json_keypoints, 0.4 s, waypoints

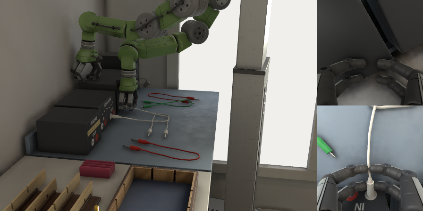R 376 62 12, 2 0 -100, -13 99 0, 0, tips 18 -10 129, 18 6 128, -18 13 128, -18 -13 128. L 569 70 128, 15 -6 -99, 44 90 1, 20, tips 18 20 128, 18 -16 127, -18 -22 131, -18 19 130. Base. Camera -243 1493 546, 30 -90 -31, -95 -32 1
{"right": {"points": [374.4, 61.3, 132.2, 377.8, 51.6, 12.3, 375.1, 71.6, 12.3], "thumb": [18.5, -10.0, 128.6], "index": [18.4, 6.2, 128.2], "middle": [-18.4, 12.9, 128.3], "ring": [-18.4, -12.9, 128.3]}, "left": {"points": [551.2, 76.8, 246.1, 578.0, 87.8, 127.9, 560.5, 52.1, 127.4], "thumb": [18.3, 19.5, 127.8], "index": [18.4, -16.3, 127.3], "middle": [-18.4, -21.8, 130.9], "ring": [-18.4, 18.9, 130.2]}, "base": [0.0, 0.0, 0.000]}

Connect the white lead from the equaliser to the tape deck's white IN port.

{"right": {"points": [376.5, 61.4, 131.2, 381.6, 37.6, 11.2, 375.2, 85.2, 11.2], "thumb": [18.5, -21.6, 130.2], "index": [18.4, 21.7, 131.0], "middle": [-18.4, 21.8, 131.0], "ring": [-18.4, -21.9, 130.8]}, "left": {"points": [551.9, 78.6, 241.8, 582.7, 96.9, 123.7, 557.3, 45.1, 123.2], "thumb": [18.3, 26.3, 131.8], "index": [18.4, -28.6, 132.2], "middle": [-18.4, -22.5, 131.2], "ring": [-18.4, 26.4, 130.4]}, "base": [0.1, 0.0, 0.000]}
